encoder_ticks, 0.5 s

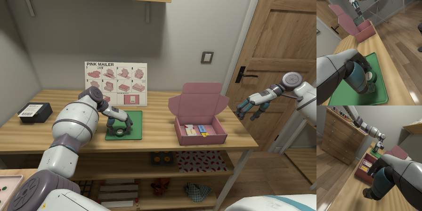R joints 73 44 -35 91 101 -86 -57, 717 -212 152, 0 17 -98, -1 98 17, 50, tips 21 23 153, 30 93 155, 6 93 155. L joints 67 52 -32 70 94 -87 -75, 742 471 26, 0 0 -100, -20 98 0, 47, tips 22 -24 153, 30 -91 155, 6 -91 154. Torso joints 470. Base. Camera 89 338 649, 82 -9 -56, -7 -100 6
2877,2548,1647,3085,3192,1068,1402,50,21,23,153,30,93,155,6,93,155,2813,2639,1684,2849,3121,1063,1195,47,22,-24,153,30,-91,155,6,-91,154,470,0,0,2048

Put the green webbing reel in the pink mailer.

2876,2549,1647,3085,3192,1068,1402,50,21,22,153,30,93,155,6,93,155,2824,2645,1688,2862,3124,1050,1211,31,22,-36,151,30,-82,153,6,-86,153,470,0,0,2048
